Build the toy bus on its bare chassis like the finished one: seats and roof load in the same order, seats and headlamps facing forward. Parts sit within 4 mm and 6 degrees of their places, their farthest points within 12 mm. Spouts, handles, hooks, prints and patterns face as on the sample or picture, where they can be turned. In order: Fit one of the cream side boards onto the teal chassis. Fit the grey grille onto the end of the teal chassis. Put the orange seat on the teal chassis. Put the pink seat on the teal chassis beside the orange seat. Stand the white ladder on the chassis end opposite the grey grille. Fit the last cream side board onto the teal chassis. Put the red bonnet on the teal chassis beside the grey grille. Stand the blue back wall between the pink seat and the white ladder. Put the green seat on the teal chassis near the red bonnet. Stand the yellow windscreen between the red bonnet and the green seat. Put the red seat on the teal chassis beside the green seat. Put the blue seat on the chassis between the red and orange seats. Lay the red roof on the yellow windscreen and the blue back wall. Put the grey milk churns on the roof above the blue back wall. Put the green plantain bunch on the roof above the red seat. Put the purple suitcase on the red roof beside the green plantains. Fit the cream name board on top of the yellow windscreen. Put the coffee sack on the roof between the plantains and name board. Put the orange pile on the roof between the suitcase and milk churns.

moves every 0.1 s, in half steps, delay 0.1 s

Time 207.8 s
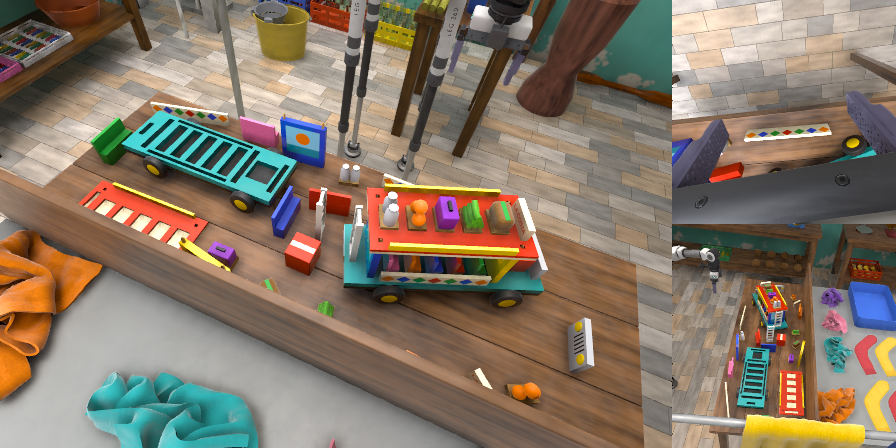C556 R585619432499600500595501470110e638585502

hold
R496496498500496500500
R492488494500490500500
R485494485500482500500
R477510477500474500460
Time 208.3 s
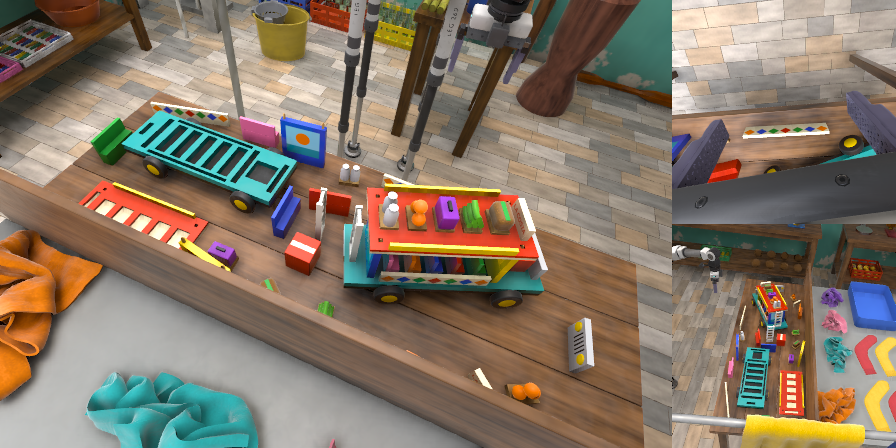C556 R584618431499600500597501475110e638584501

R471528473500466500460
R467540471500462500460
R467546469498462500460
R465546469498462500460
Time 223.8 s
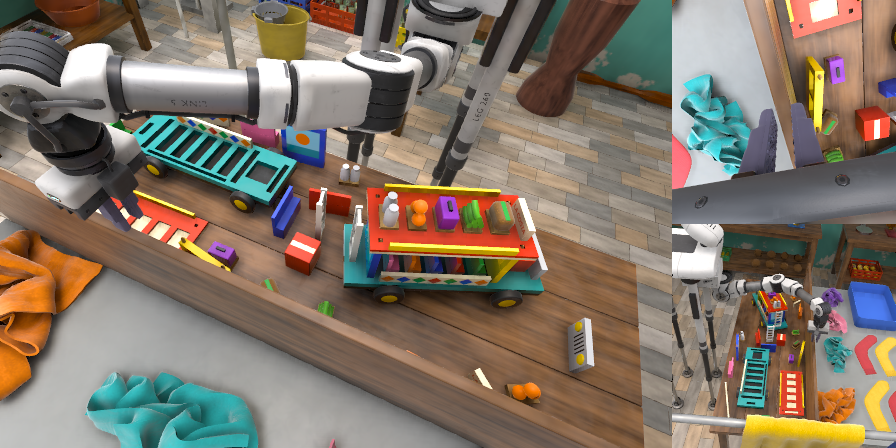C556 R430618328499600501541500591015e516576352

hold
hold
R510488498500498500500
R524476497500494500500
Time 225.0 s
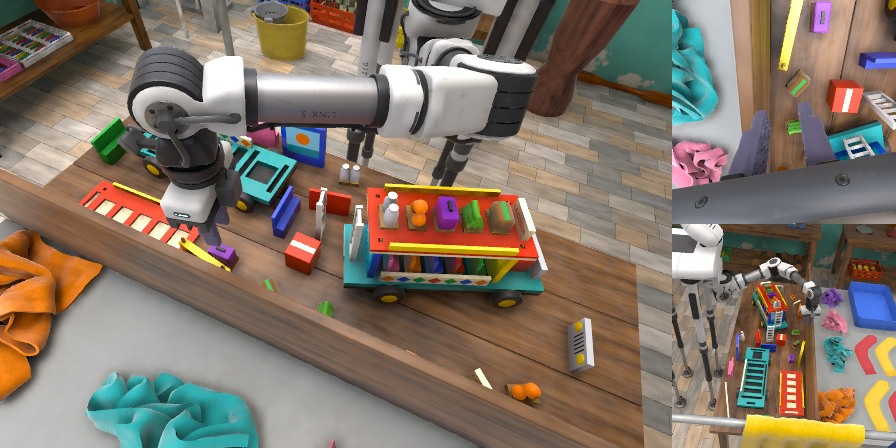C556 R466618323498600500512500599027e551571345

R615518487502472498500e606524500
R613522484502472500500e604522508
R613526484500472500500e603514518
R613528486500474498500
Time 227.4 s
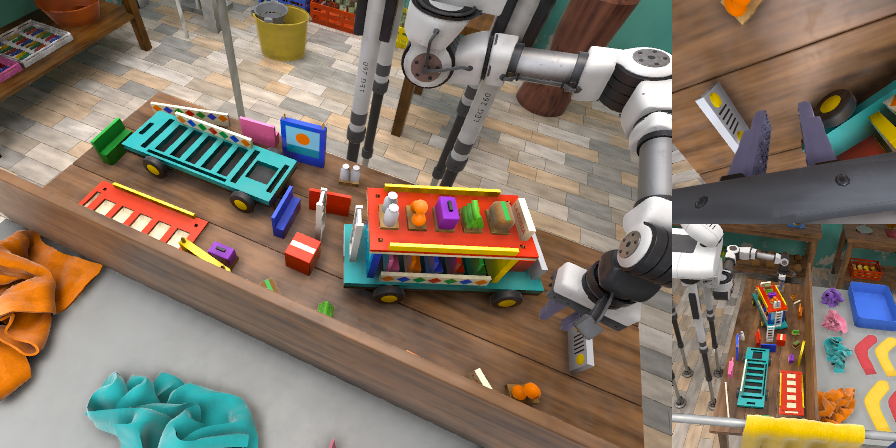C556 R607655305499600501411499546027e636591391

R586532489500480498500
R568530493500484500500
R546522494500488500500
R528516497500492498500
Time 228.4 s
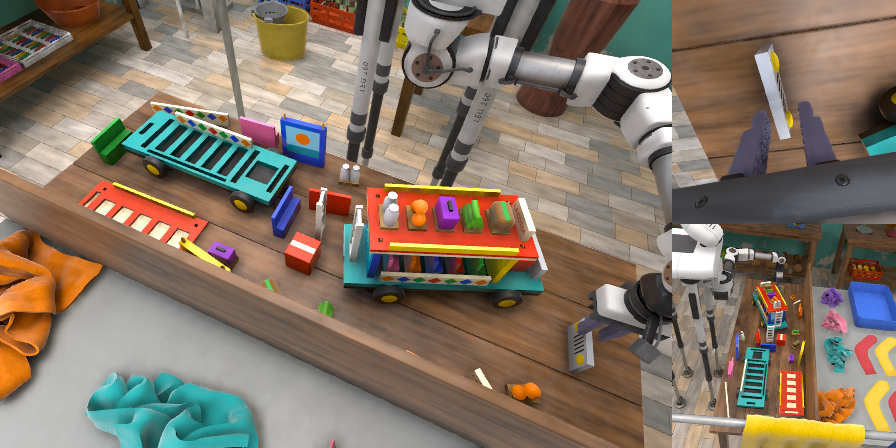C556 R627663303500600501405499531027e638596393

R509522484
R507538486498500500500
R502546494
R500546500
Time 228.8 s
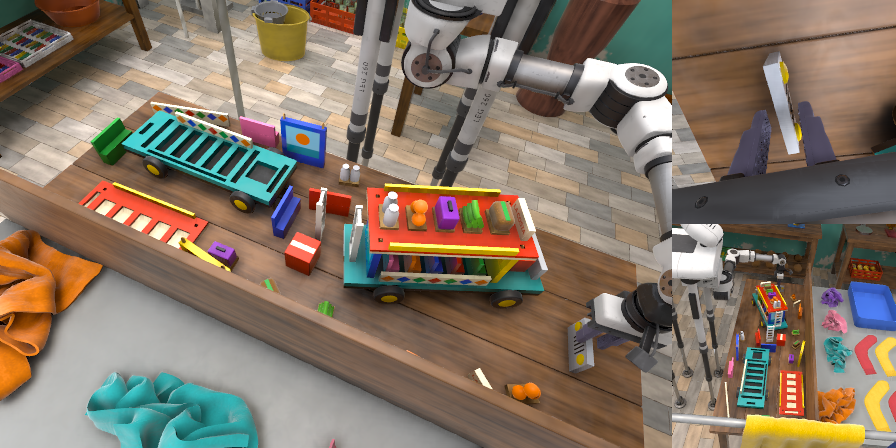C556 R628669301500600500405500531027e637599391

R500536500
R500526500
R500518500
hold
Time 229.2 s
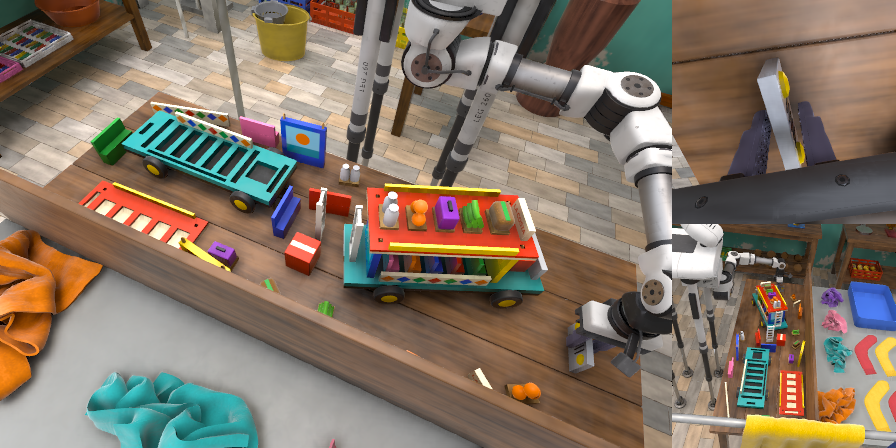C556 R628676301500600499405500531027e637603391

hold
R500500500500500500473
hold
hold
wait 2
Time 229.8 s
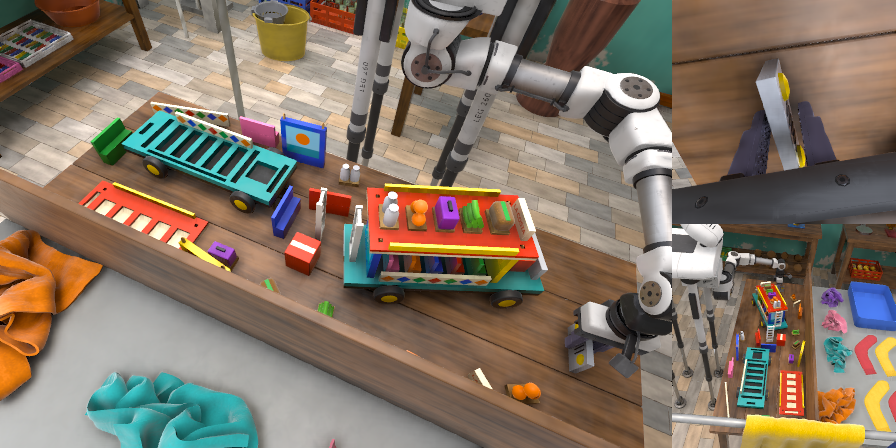C556 R628677301500600499405500531027e637603390

hold
hold
hold
R500482500
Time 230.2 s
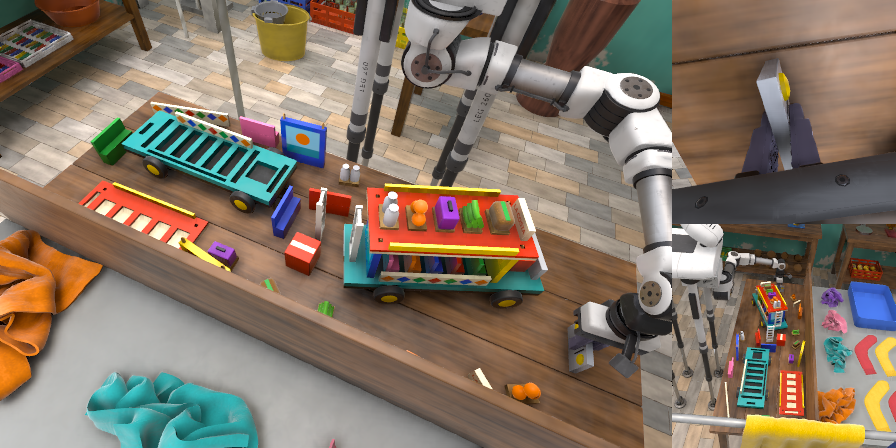C556 R628677301500600499405500531012e637603390

R496460502500502500500
R484434507500510500500
R471418515500520500500e503464514
R457412522500530500500
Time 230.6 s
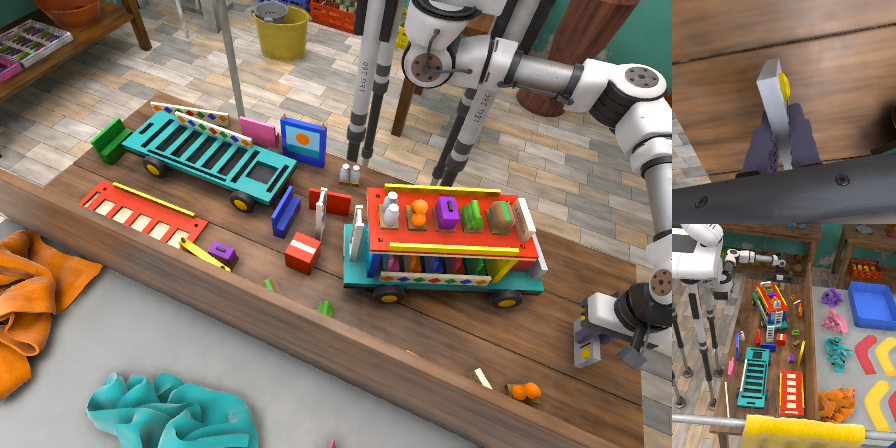C556 R625667302500600499407500536012e638599391

R445416526500536500500
R441416528500540500500
R441418528502540502500
R441418528502540502500
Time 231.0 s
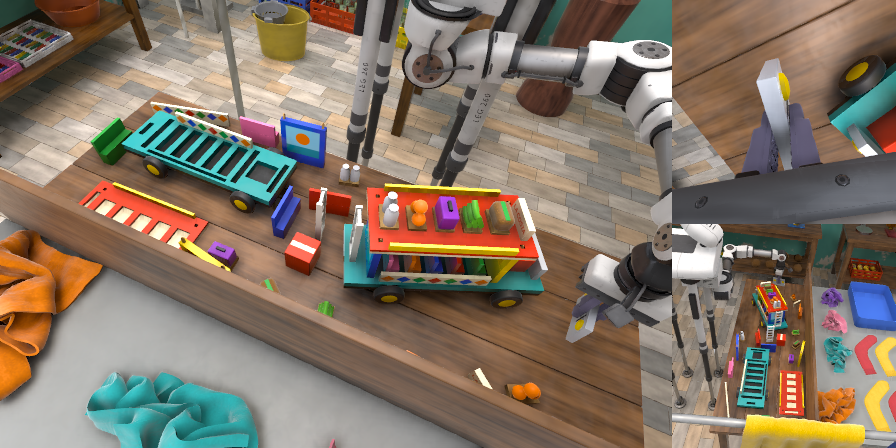C556 R614649307500600499419501559012e638591396

R439418528502540500500
R437418528500540500500
R437420528500538500500
R439426530500538500500
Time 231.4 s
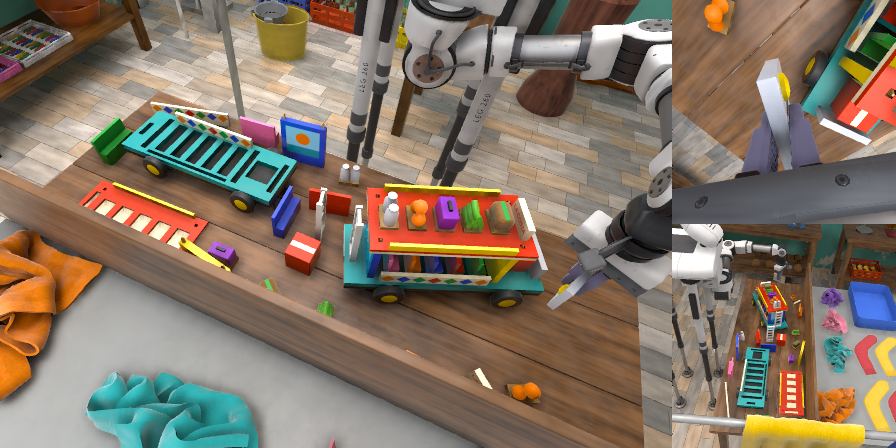C556 R601631313500600499440501580012e637582397

R437434530502540500500
R435450529502540500500
R433462529500540502500
R433470529500540502500
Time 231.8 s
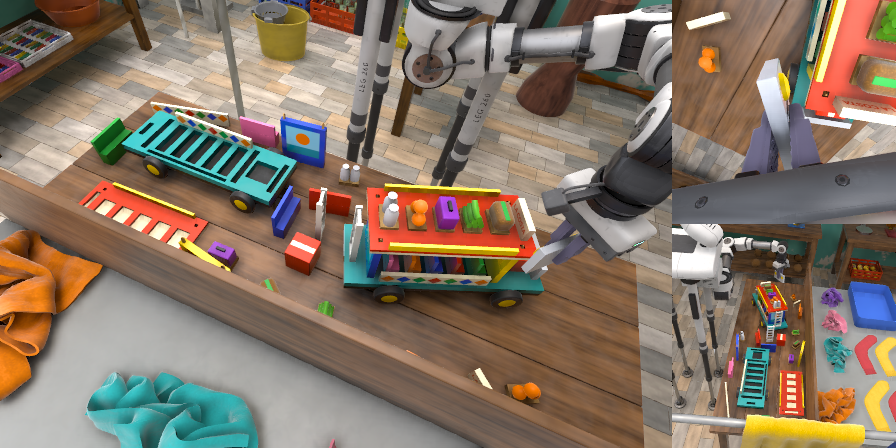C556 R588619320500600499465501594012e634576397

R433474529500540500500
R431478531502538500500
R431478533502538500500
R431480533500540500500
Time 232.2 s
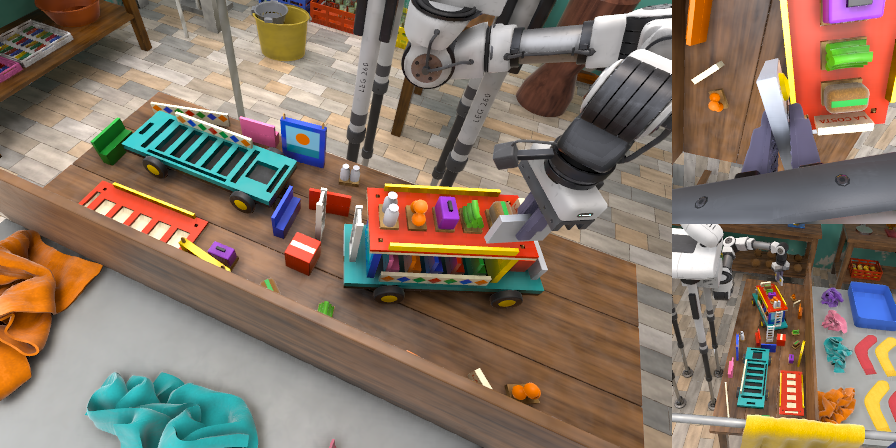C556 R573614327500600499493501600012e633574394

R431482533500540500500
R429486535500540500500
R428490537500540500500
R426496539500540500500
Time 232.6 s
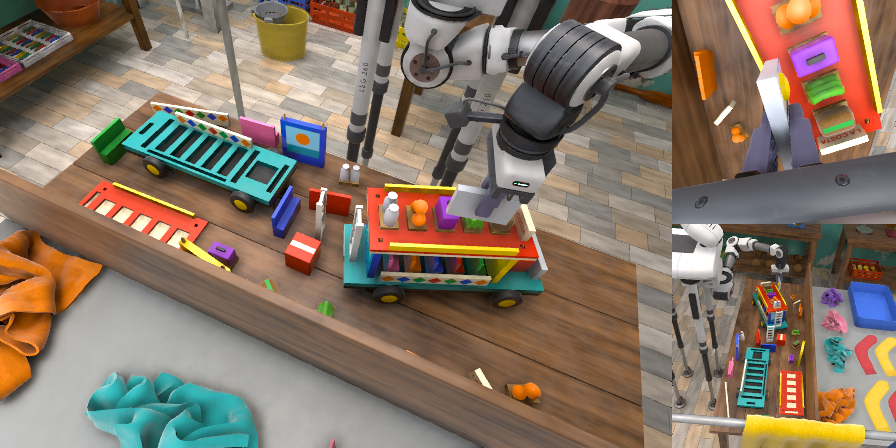C556 R558610334500600499523501597012e629573389

R426498539502538500500
R426500539502538500500
R426500541500540502500
R426500543500540502500
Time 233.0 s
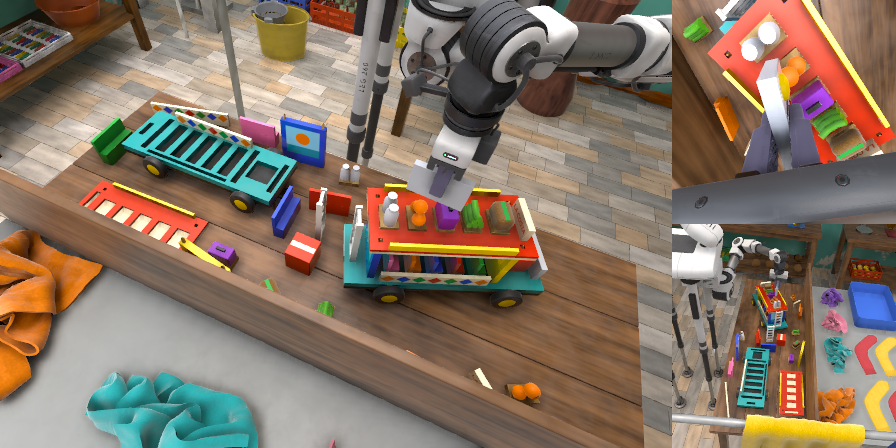C556 R543610342500600499549501587012e624572381

R426500543500540500500
R426500545500540500500
R428502545500540500500e454488458
R430506547500538500500e450486460
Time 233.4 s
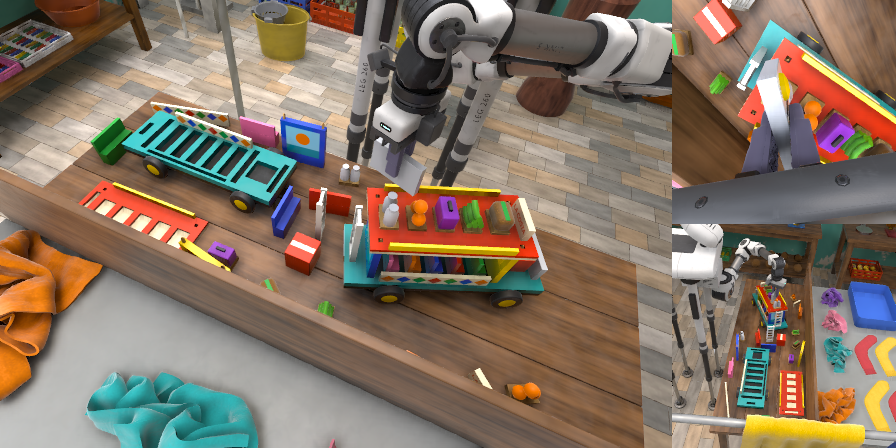C556 R528610352500600499573501569012e616571371

R430512549500538500500
R430526549502540500500
R432540549502540500500
R434550549500540500500
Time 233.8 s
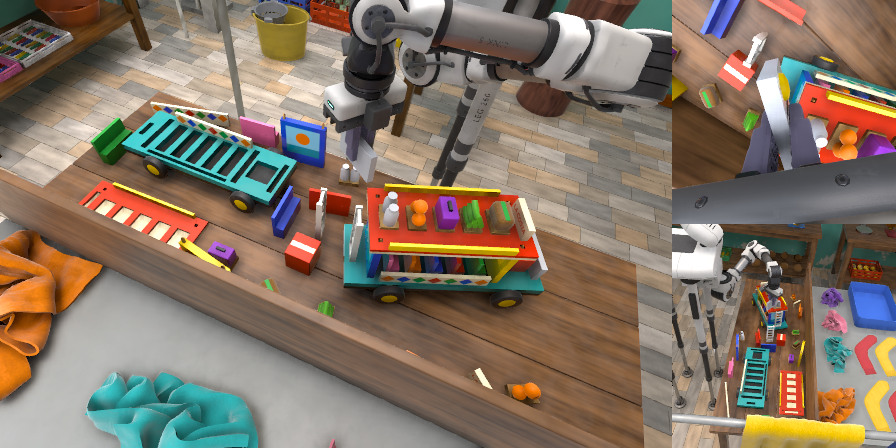C556 R513614362500600499589500545012e604569362

R434552549500540502500
R436554550500540502500
R438554550500540500500e416542447
R438554550500540500500e410548448
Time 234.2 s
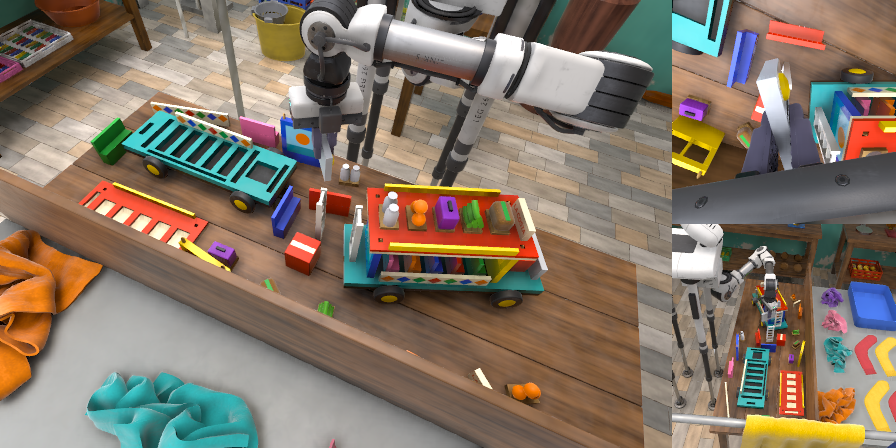C556 R500625373500600499598500518012e590572352

R440556550500538500500e411536460
R442558550500538500500
R444560548500540500500
R444562546500540502500
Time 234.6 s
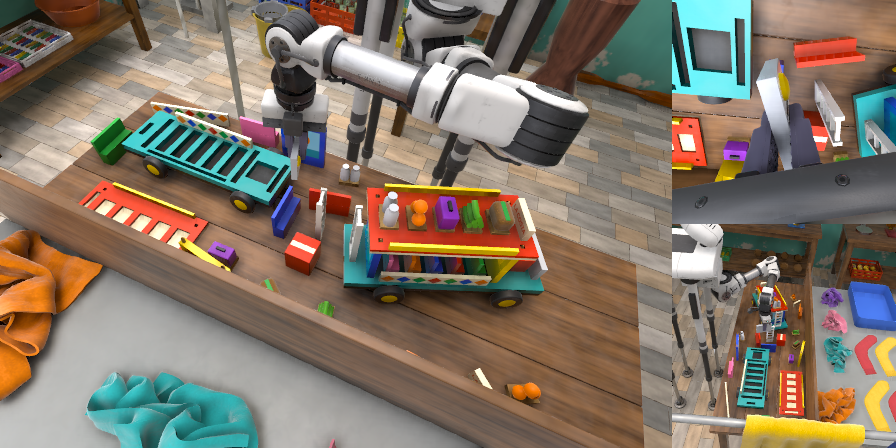C556 R487637383500600499599500489012e570579343

R448562542500536502500
R459560534500530500500
R471556525500522500500
R483542515500514500500
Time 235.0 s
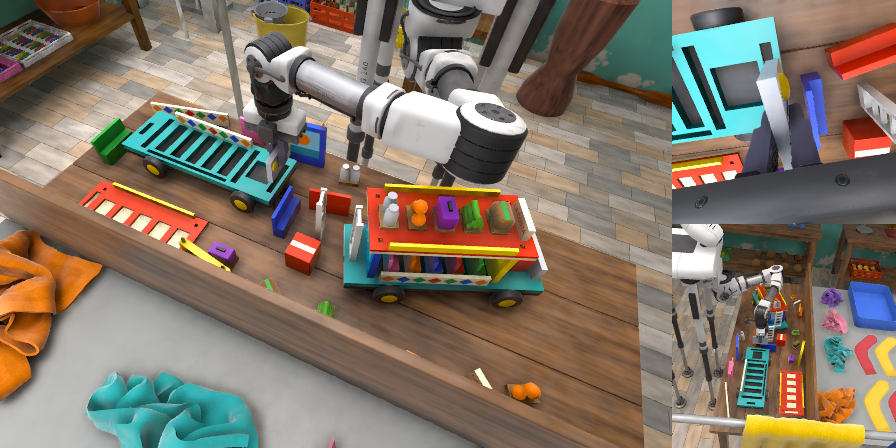C556 R477650391500600499594500465012e553585340

R492528508
R496514502
hold
hold
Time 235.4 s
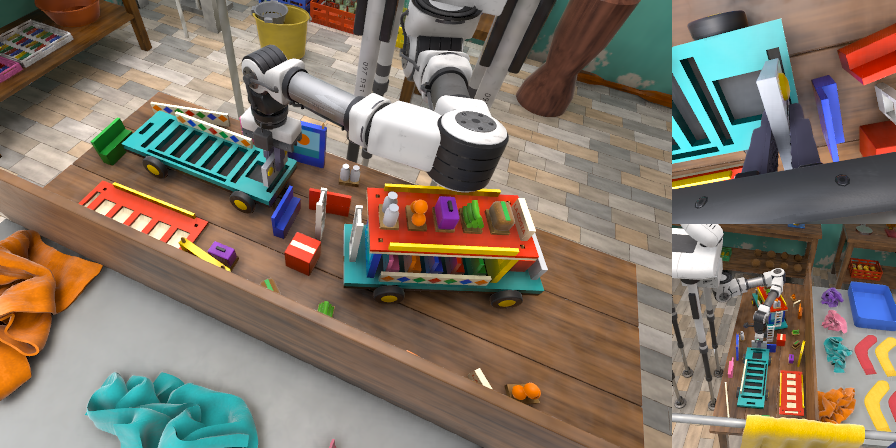C556 R475656393500600499592500461012e549589340

hold
R502502500
R502506502
R502510502
R502512504502502500500
R502512504
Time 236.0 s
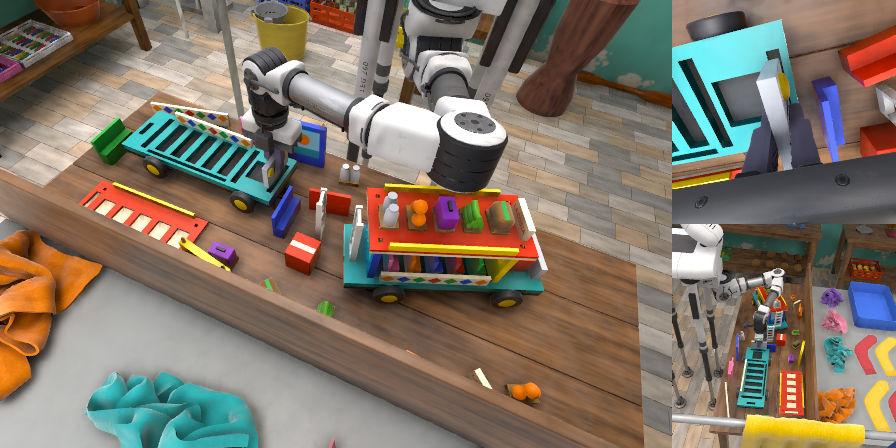C556 R476657393500600499592500461012e549589340

R502512502
R500510502
R500510502
R502510502
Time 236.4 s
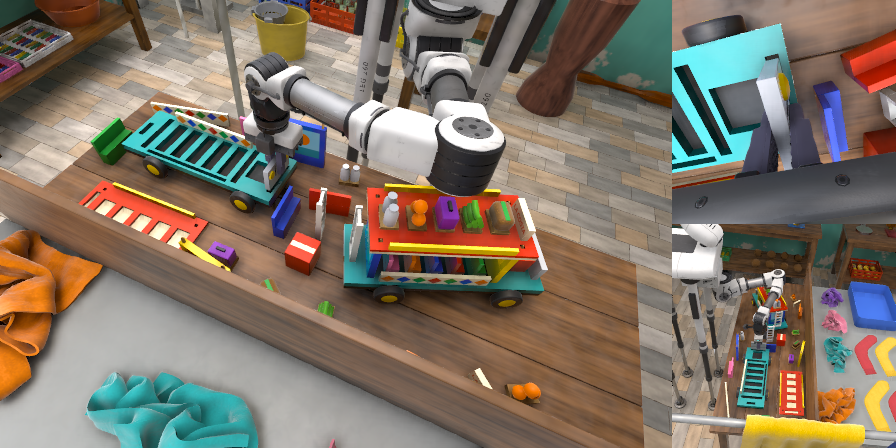C556 R476659393500600500592500461012e549591340

R502510502
R500508500
R500508500
R500510500
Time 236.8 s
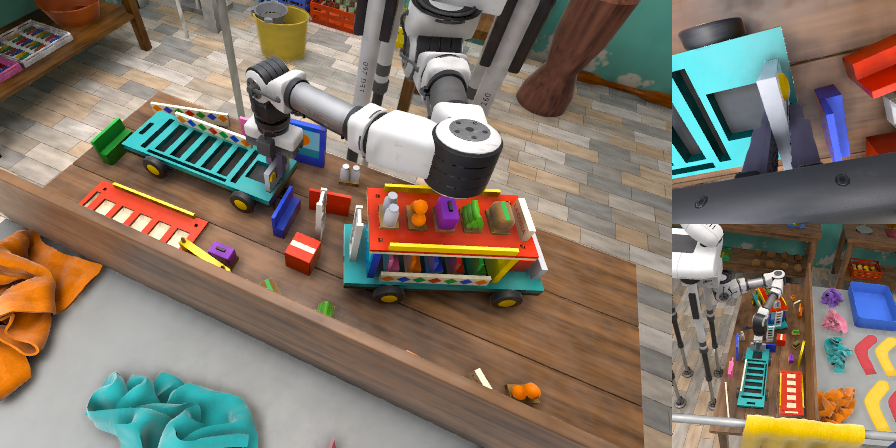C556 R476661394500600500592500460012e548592340

R500510500
R500512500
R500514500
R500514500
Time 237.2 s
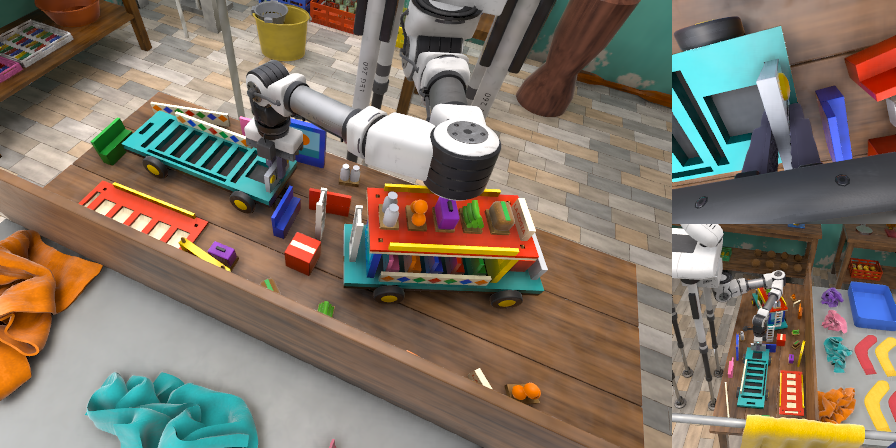C556 R476663394500600500592500461012e548593339

R500512500
R500508500
hold
hold
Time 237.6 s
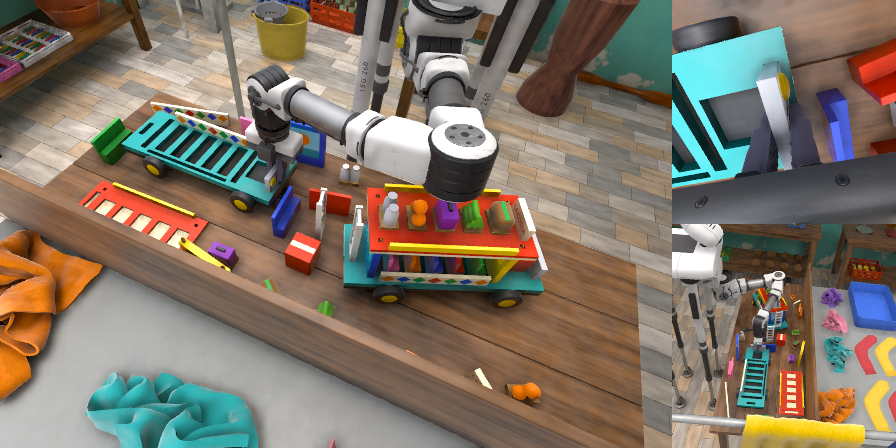C556 R476665394500600500592500461012e548593339

R500502500502500500510
R500500500502500500507
hold
hold
hold
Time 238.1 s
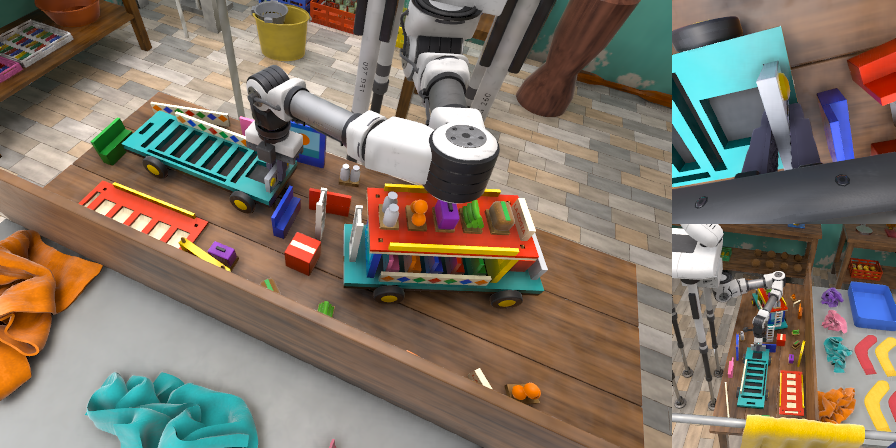C556 R476665394499600501592501461012e548594339

hold
hold
hold
R500482500
R502460498
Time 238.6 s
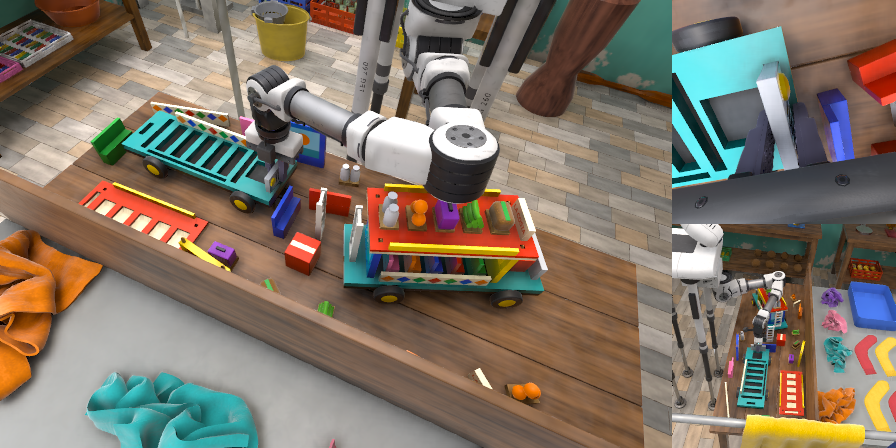C556 R476665394500600501592501461019e548594339

R506432494498498500500
R512416490500496500540
R529414477500490500540
R548424462500486498540
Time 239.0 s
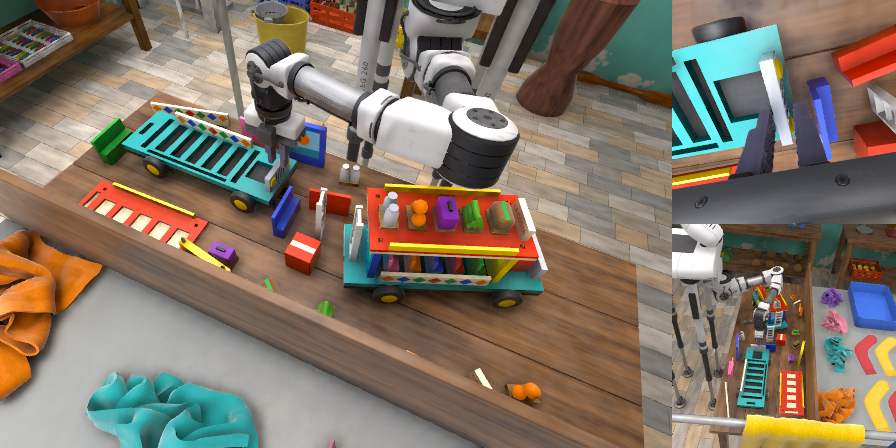C556 R478650392499600501593501462019e552587340

R568436451500482498540
R580446443500480500540
R586452441500478500540
R588454441500478498540
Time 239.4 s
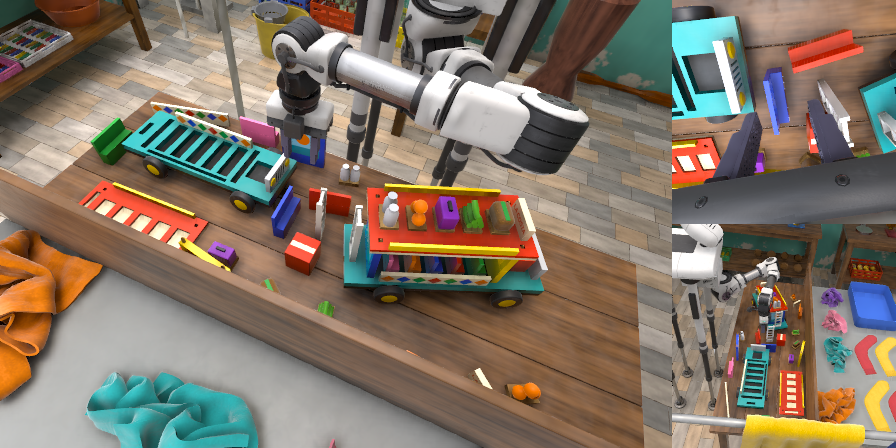C556 R493637382499600500597501475051e572582343

R592456446500478498540
R594458450500480500540
R596464454500480500540
R596470458500480498536e605490574
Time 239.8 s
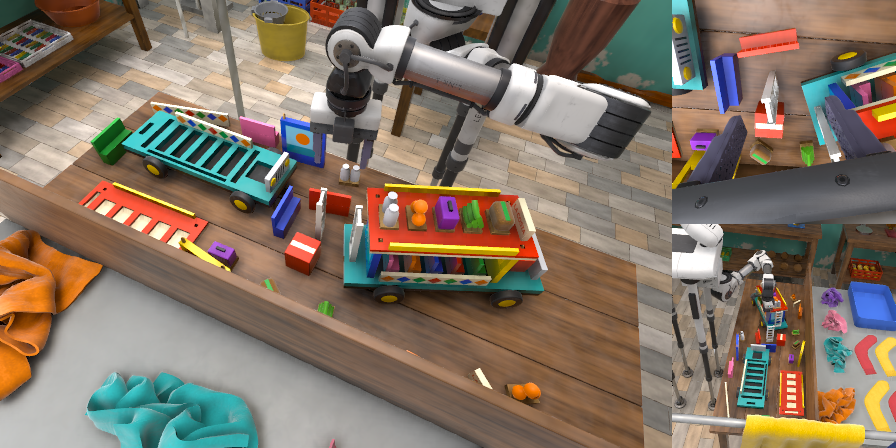C556 R512628370499600500600501490081e598583352

R583476465500482498500e587482573
R567482475500484498500e566492559
R547488482500490498500
R531494487502494498500
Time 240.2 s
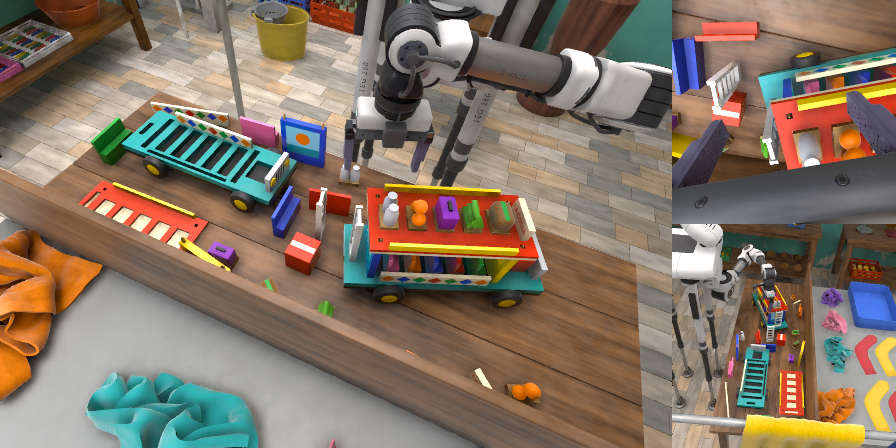C556 R528623364499600500600501503110e616582366

R514496495
R504500498500498500500
R500500500
hold
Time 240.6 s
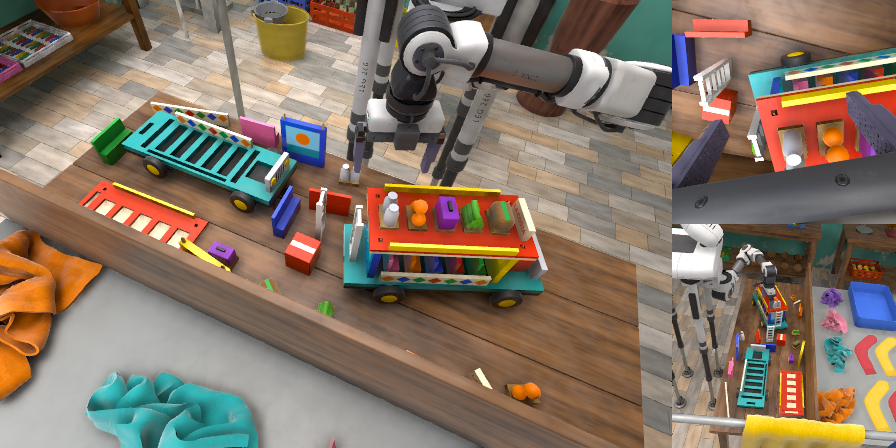C556 R531622363500600501600500505110e619583369

hold
hold
R502488492498502500500e505476514
R507476480496504500500e507460524
R514476459492508500500e509476520
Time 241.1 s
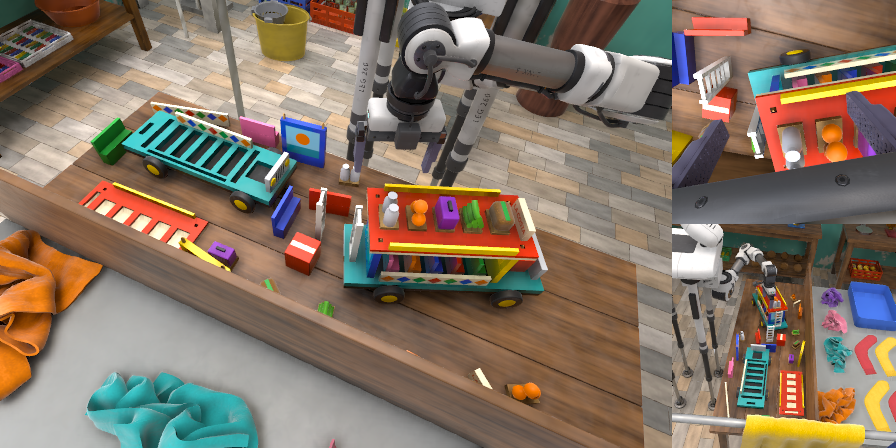C556 R531621362500600500600500504110e620582370

R522484439488514500500e510504510
R529494417486518499500e516518509
R534500403482520501500e519502523
R536506395480522501500e521502525
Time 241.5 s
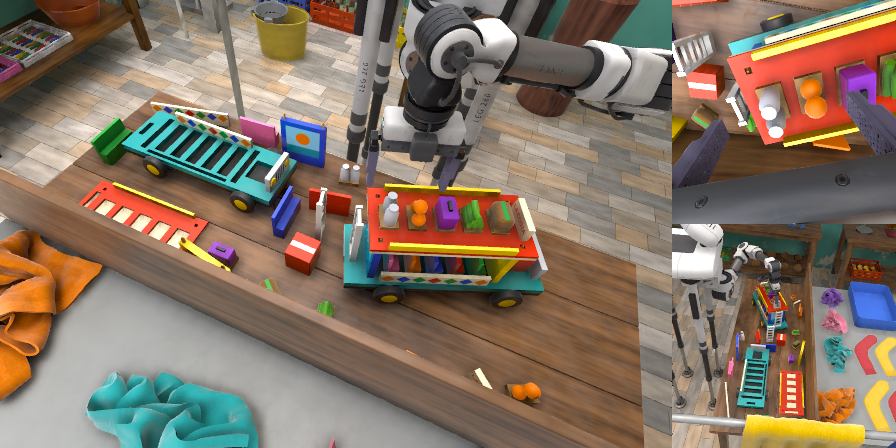C556 R536618348499600491600500493110e622580373

R536512395480522503500
R534526399482522503500
R534542403482522503500
R530552407482520503500
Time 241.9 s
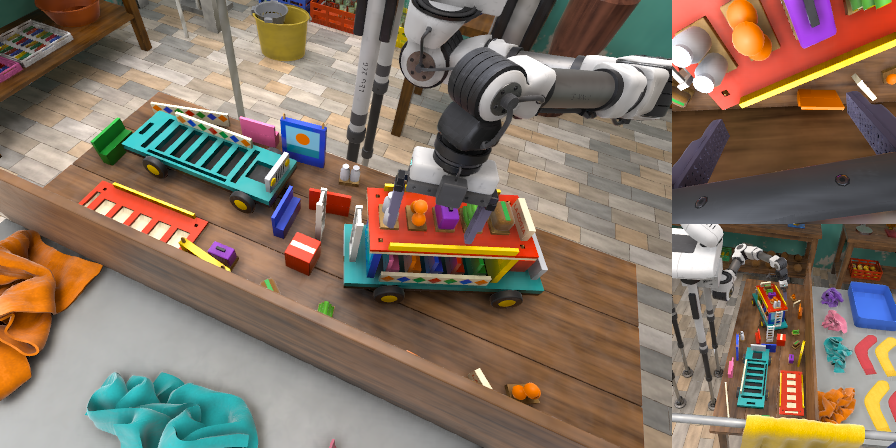C556 R543622326495598479597501477110e626585376

R528556411482520505500
R527558413484520505500
R527560413484518505500
R525560419486516505500
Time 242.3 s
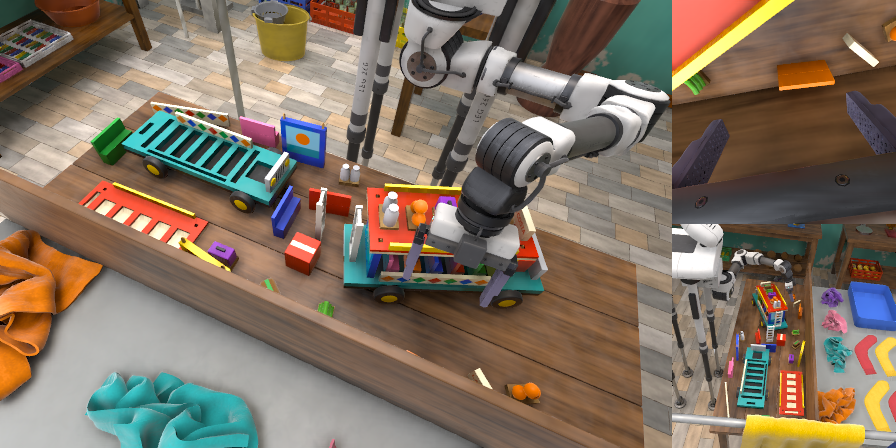C556 R550633307487594469593500463110e629597377

R523560427486516505500
R516558445490512506500
R509552464492508504500
R505538480
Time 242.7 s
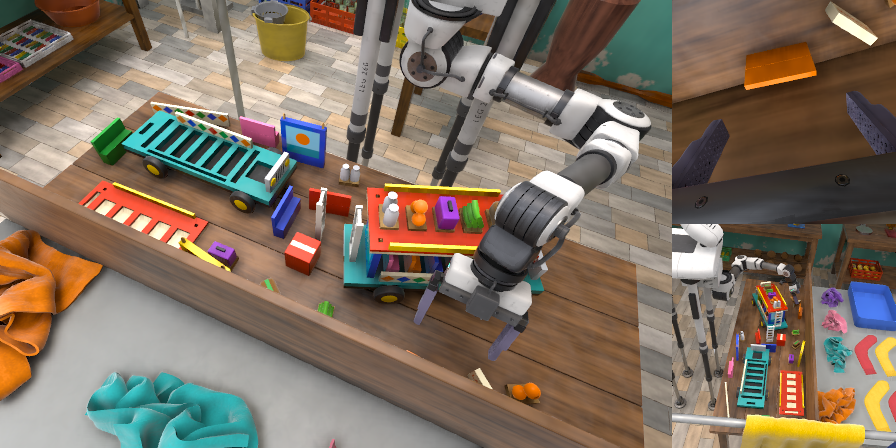C556 R554645294481591463589500454110e630608377

R502526488498502502500
R500514496498502502500
hold
hold
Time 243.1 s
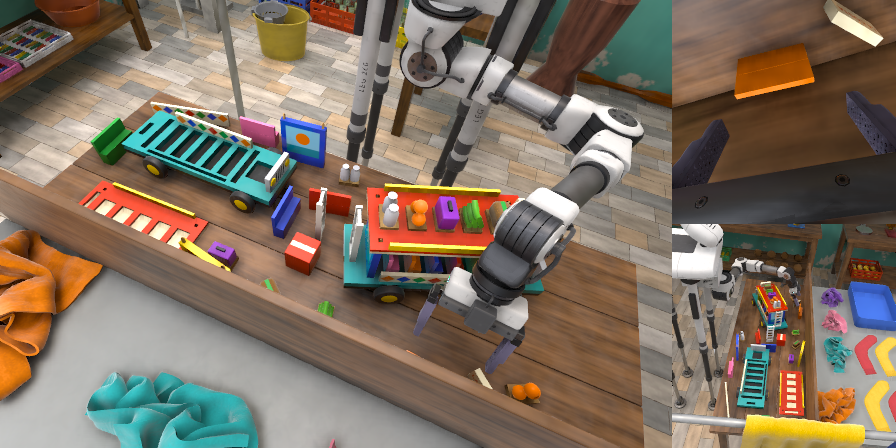C556 R555650291479590461588500453110e630612378

hold
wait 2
Re502468500
Re504438504
Re502420506
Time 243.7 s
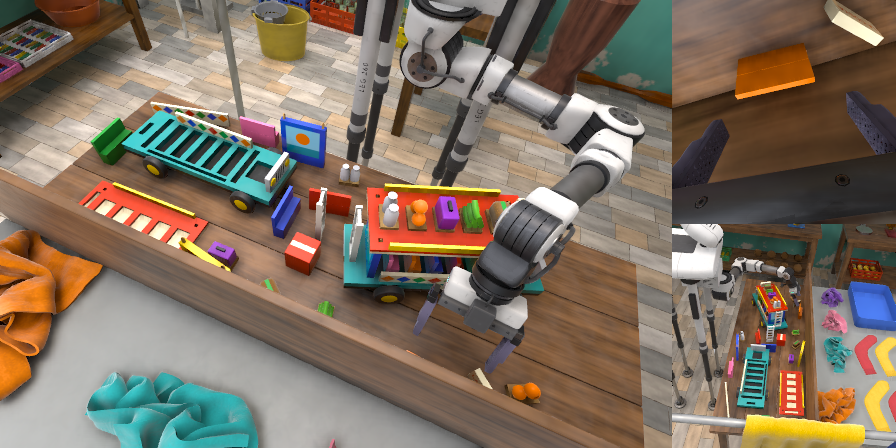C556 R554650292479590461588500453110e630610378

Re498418506
R502500500e494424506
Re488420506
Re484420505
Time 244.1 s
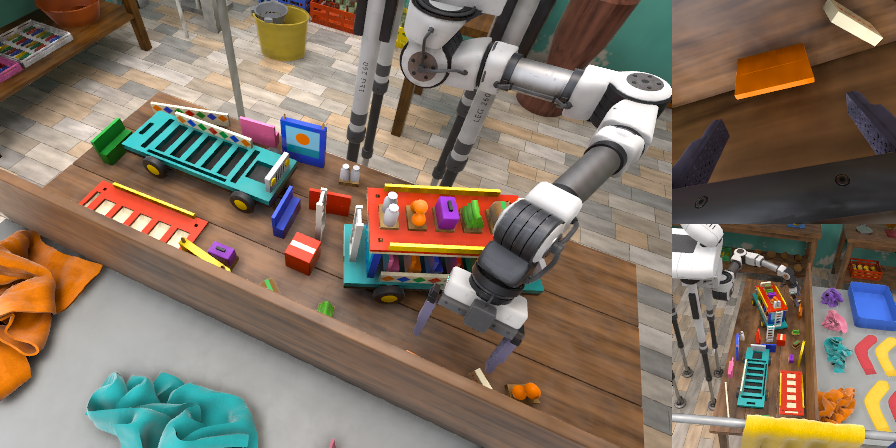C556 R554650292479590461588500453110e630593379

Re480426503
Re482444501
hold
hold
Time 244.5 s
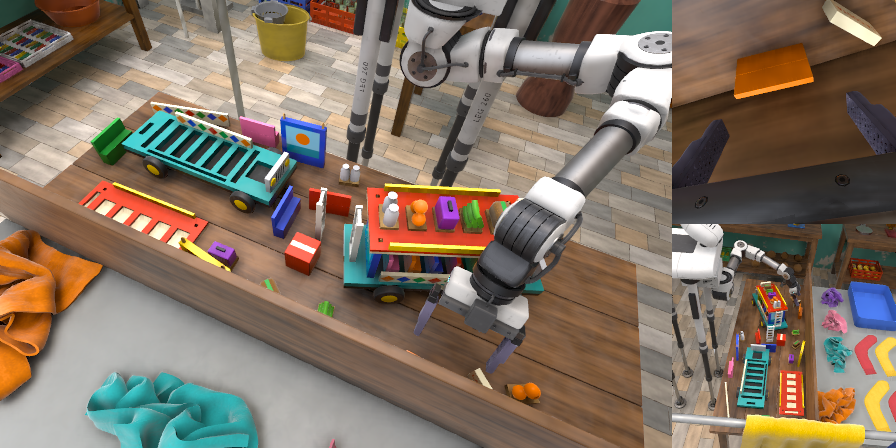C556 R554650291479590461588500453110e627578380

R500482500500496500500e502504502
R502462500502490498500e506512502
R502446500502480498500e502512498
R504438498502472496460e496496496
